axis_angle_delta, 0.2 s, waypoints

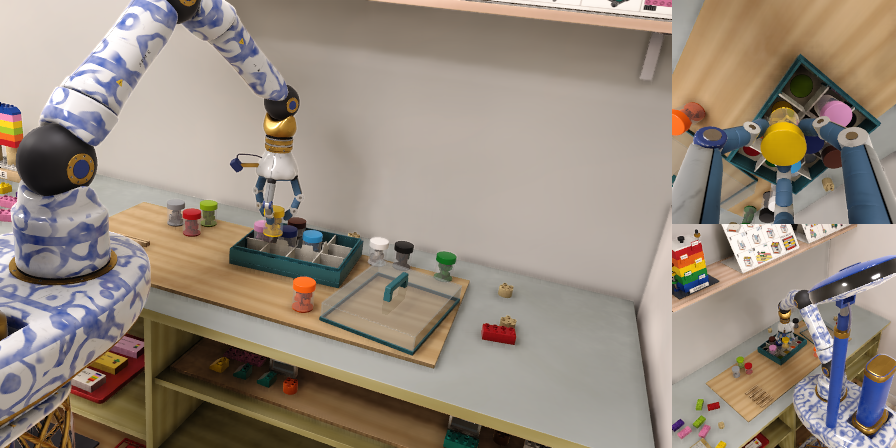R 525 -143 137, -1 0 -100, 98 18 -1, 38, tips 0 -27 145, 23 13 145, -23 13 145. Base. Camera -629 -697 625, 88 31 -36, 36 -93 10

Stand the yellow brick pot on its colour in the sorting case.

position: 0.5 -1.1 0.0; rotation: -0.62 -0.66 -0.41 0.4; gripper: 2.3; thumb: 0.0 1.6 -0.7; index: -2.0 -1.1 -1.0; middle: 2.1 -1.2 -1.1
base: 0.0 0.0 0.0
